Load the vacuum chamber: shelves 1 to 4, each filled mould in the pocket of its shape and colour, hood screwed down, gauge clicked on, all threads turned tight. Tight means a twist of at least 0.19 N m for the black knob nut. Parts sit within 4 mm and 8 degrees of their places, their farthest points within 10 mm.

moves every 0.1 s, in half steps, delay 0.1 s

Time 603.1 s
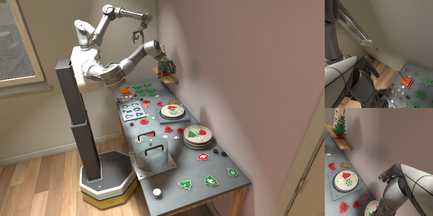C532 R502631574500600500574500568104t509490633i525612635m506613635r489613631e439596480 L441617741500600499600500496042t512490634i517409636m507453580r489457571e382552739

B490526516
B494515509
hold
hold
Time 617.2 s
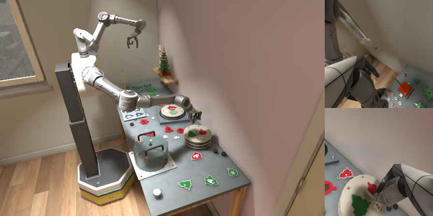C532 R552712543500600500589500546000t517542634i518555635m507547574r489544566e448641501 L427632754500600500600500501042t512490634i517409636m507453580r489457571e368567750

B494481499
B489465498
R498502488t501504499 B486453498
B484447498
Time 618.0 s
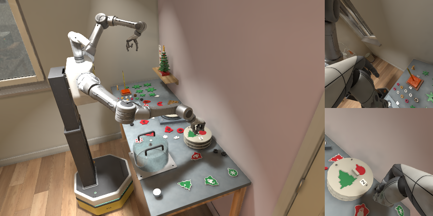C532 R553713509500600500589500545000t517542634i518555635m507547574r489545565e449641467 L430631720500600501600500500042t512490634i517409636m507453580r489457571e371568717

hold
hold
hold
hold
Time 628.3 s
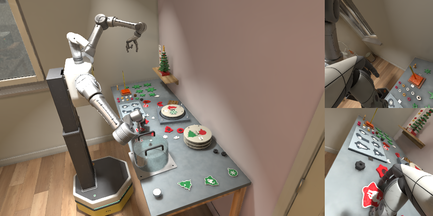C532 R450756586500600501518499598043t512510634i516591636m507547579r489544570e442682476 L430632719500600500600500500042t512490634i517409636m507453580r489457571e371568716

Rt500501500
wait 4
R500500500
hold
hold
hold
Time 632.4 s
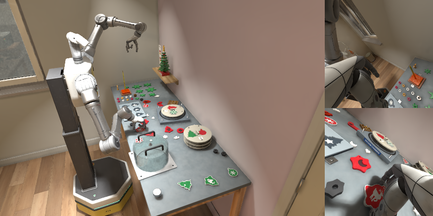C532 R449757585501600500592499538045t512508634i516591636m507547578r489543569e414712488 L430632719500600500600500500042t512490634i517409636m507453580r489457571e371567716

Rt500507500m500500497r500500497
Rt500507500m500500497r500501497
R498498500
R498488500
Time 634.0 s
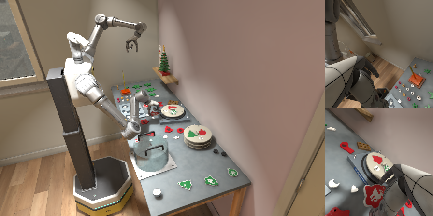C532 R481736615500600500587500550045t512508634i517591636m507547572r489545563e446704517 L430632719500600500600500500042t512490634i517409636m507453580r489457571e371568716

R592486585502490498500e548460582
R592490585502490498500e542458585
R592494585502490498500e537456589
R583500577502490498500
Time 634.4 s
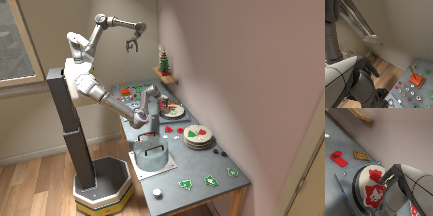C532 R502733636500600499583501556045t512508634i517591636m507547572r489545563e458693539 L430632719500600500600500500042t512490634i517409636m507453580r489457571e371567716

R573506566503492496500
R552510544503494496500
R533508525
R515504508
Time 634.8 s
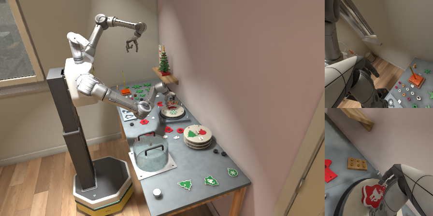C532 R515734648500600500580500561045t512508634i517591636m507547572r489545563e461688550 L430632720500600500600500500042t512490634i517409636m507453580r489457571e371567716

hold
hold
hold
hold
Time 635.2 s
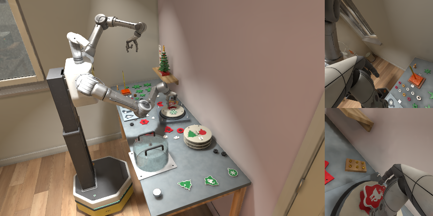C532 R517734649501600500579499561045t512508634i517591636m507547572r489545563e461688552 L430632719500600500600500500042t512490634i517409636m507453580r489457571e371567716

hold
R499500496
hold
R499498494
hold
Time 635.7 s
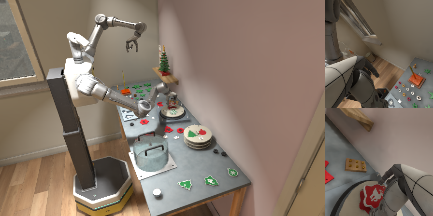C532 R517735649501600500579499561045t512508634i517591636m507547572r489545563e461688551 L430632719500600500600500500042t512490634i517409636m507453580r489457571e371567716

hold
hold
R498506500500502500500
R498514500500504500500
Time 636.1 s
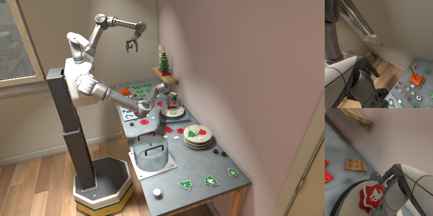C532 R517735649501600500580499561045t512508634i517591636m507547572r489545563e460688551 L430632719500600500600500500042t512490634i517409636m507453580r489457571e371567716

R498522500
R499524496
R499520496
R499516496t500504500i499496500
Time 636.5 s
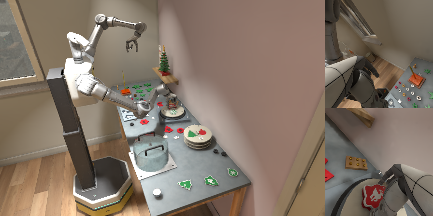C532 R517740649501600500580499559045t512508634i517591636m507547572r489545563e459690552 L430632719500600500600500500042t512490634i517409636m507453580r489457571e371567716

Rt500501500i500499500
R498504498t500499500i500501500
hold
Rt500499500i500501500
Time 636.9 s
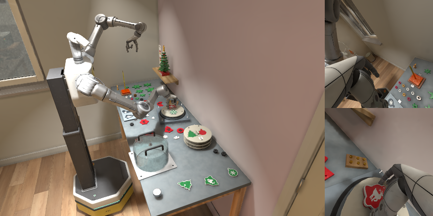C532 R517742649501600500580499559047t511507634i517593636m507547572r489545563e458691553 L430632719500600500600500500042t512490634i517409636m507453580r489457571e371567716

Rt500499500i500501500
Rt499497500i500503500
Ri500505500m500500502r500499502
Rm500500505r500499504
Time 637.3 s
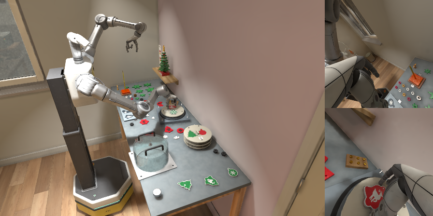C532 R517742649501600500580499559049t511505634i517595636m507547572r489545563e458691553 L430632719500600500600500500042t512490634i517409636m507453580r489457571e371567716

R498496498m500500506r500499505
R498488498m500500505r500499505
R497476495m500500503
R485458492500500502500m500500502r500500502
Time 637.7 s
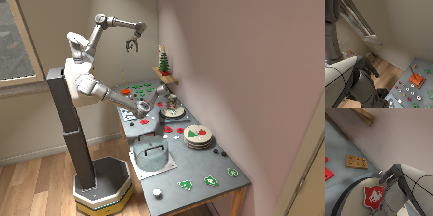C532 R517740649501600500580499559052t511504634i517598636m507547578r489544570e459691552 L430632719500600500600500500042t512490634i517409636m507453580r489457571e371567716

R472446488r500500501e513486482
R458444481r500500501
R449450478
R456462481
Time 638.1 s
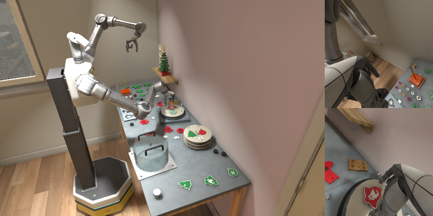C532 R511731647500600500580500559052t511504634i517598636m507547580r489543571e460689548 L430632719500600500600500500042t512490634i517409636m507453580r489457571e371567716

R469476489
R487488494
hold
hold
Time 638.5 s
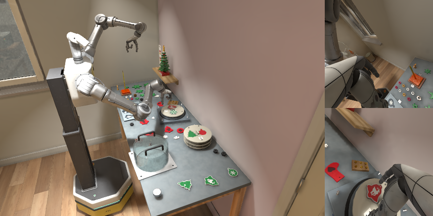C532 R505726645500600500580500559052t511504634i517598636m507547580r489543571e460690545 L430632719500600500600500500042t512490634i517409636m507453580r489457571e371567716

hold
hold
B500495500
B501486500
B503475500
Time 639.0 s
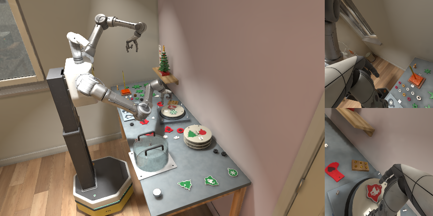C532 R506726645500600500580500559052t511504634i517598636m507547580r489543571e461690544 L430632719500600500600500500042t512490634i517409636m507453580r489457571e371567715

B504465500
B504456500
B505448500
B506441501
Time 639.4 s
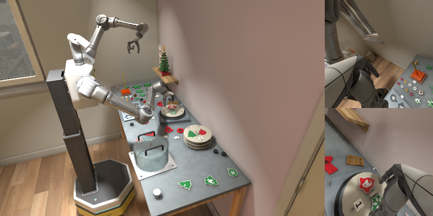C532 R511727633500600500580500559052t511504634i517598636m507547580r489543571e466690532 L436632707500600500600500500042t512490634i517409636m507453580r489457571e377567703

B507436501
B507431501
B507429500
R499498496 B507427500
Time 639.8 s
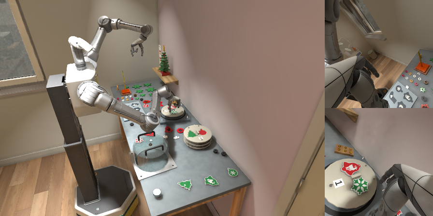C532 R522726610500600500580500560052t511504634i517598636m507547580r489543571e477690509 L446632684500600500600500500042t512490634i517409636m507453580r489457571e387567680

B507428500
B507430500
B506434501
B506439501
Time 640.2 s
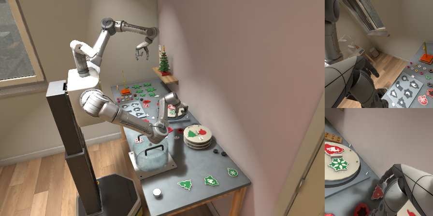C532 R535726583500600500580500560052t511504634i517598636m507547580r489543571e490690483 L459632657500600500600500500042t512490634i517409636m507453580r489457571e400567654

B505446500
B505453500
B504462500
B503472500
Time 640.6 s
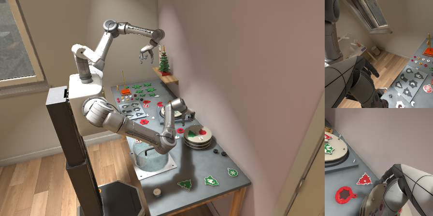C532 R546726560500600500580500560052t511504634i517598636m507547580r489543571e501690459 L470632634500600500600500501042t512490634i517409636m507453580r489457571e411567629

B501482500
hold
hold
hold
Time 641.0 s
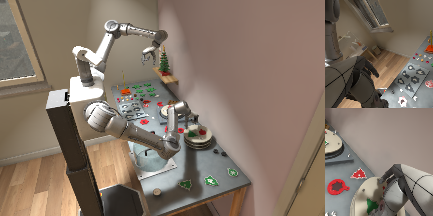C532 R548726554500600500580500560052t511504634i517598636m507547580r489543571e503690455 L472631628500600500600500501042t512490634i517409636m507453580r489457571e413567625

hold
hold
hold
hold
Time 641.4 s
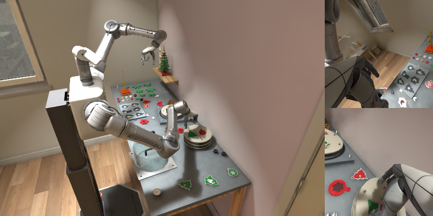C532 R548726555500600500580500560052t511504634i517598636m507547580r489543571e503690455 L472632630500600500600500501042t512490634i517409636m507453580r489457571e413567625

hold
hold
hold
hold
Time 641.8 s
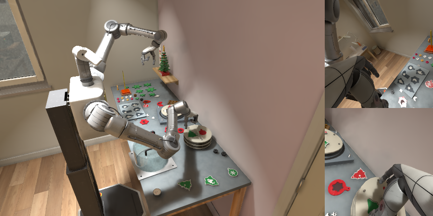C532 R548726555500600500580500560052t511504634i517598636m507547580r489543571e503690455 L472632629500600500600500501042t512490634i517409636m507453580r489457571e413567625

hold
L501502496502498498500
L504512499507494497500e514512504
L508522503510490498500e517520511
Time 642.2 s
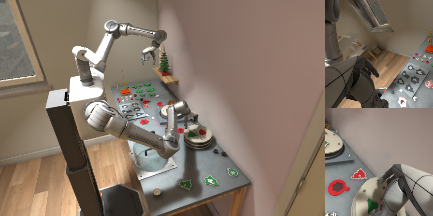C532 R548726555500600500580500560052t511504634i517598636m507547580r489543571e503690455 L472632629501600501600499502042t512490634i517409636m507453580r489457571e413568626

L511532506517484496500e518526513
L515542506519480493500e520532517
L517552507524474489500e519540521
L517558507526470486500e518546525
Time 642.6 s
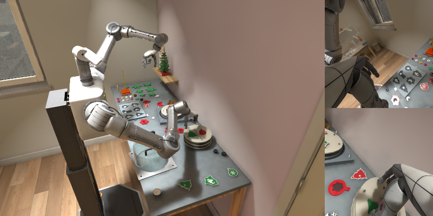C532 R548727555500600500580500560052t511504634i517598636m507547580r489543571e503690455 L475639631503599511599496511042t512490634i517409636m507453580r489457571e415572628

L517564505529464484500e518552529
L519570505527460480500e516558531
L520576503528454476500e513564532
L518578501528448474500e507570533
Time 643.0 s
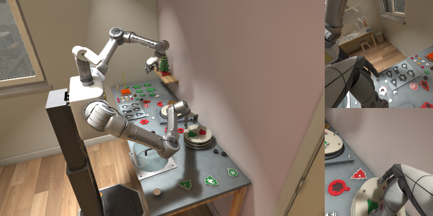C532 R548726555500600500580500560052t511504634i517598636m507547580r489543571e503690455 L479652634508595531593482533042t512490634i517409636m507453580r489457571e417582634

L517578496527444472500e505574533
L513578492523438467500e497578534
L510576487520434465500e489578533
L508574485516428462500e481578531
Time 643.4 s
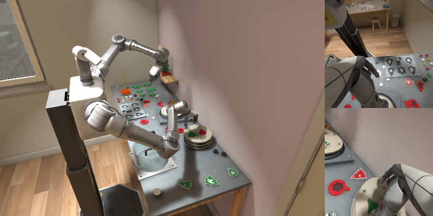C532 R548726555500600500580500560052t511504634i517598636m507547580r489543571e503690455 L483670635508584554563454562042t512490634i517409636m507453580r489457571e416600642

L507570483512424461500e475580531
L505564479506422460500e471582528
L501556478500420460500e464578525
L502550476494420461500e456570522
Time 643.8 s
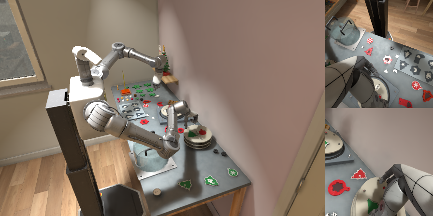C532 R548726555500600500580500560052t511504634i517598636m507547580r489543571e503690455 L485682632498578562517439577042t512490634i517409636m507453580r489457571e412612647

L502542474490420460500e451562519
L502532472486420461500e451558515
L502522472483424465500e447554514
L502514474479428466500e448550510
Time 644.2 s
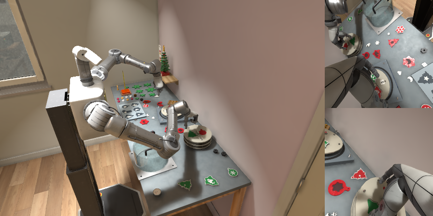C532 R548726555500600500580500560052t511504634i517598636m507547580r489543571e503690455 L485692627486584553457447573042t512490634i517409636m507453580r489457571e403624651

L502506476477434468500e448544508
L501500478474438470500e453540505
Re501496504 L501492478474444474500e455530503
L499490480475450476500e462526500
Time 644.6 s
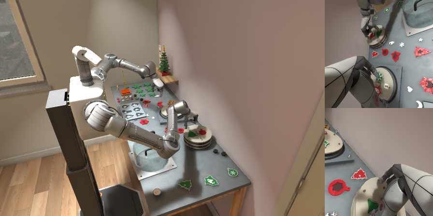C532 R548726555500600500580500560052t511504634i517598636m507547580r489543571e503690455 L486694621486595528414474545042t512490634i517409636m507453580r489457571e389634652

L499486480477456478500e462520500
L499486482479464481500e468518499
L500486486480470485500e476518498
L500486488484476487500
